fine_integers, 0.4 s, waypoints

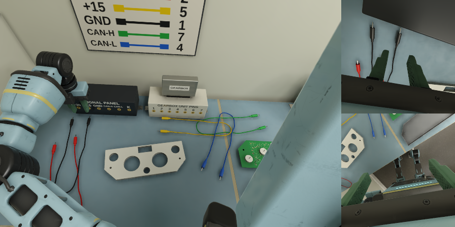R 365 29 438, 0 0 -100, 0 -100 0, 110. L 413 681 104, 0 -1 -100, 43 -90 1, 36. Base. Camera 118 225 662, 58 18 -79, 36 -93 5
36492,2883,43824,-31415,3,-14,11000,41286,68143,10406,30523,6922,-14,3554,0,0,0

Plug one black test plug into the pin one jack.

36428,2848,43849,-31412,4,-10,11000,43063,68843,9372,30548,6943,92,2834,-2,-2,1
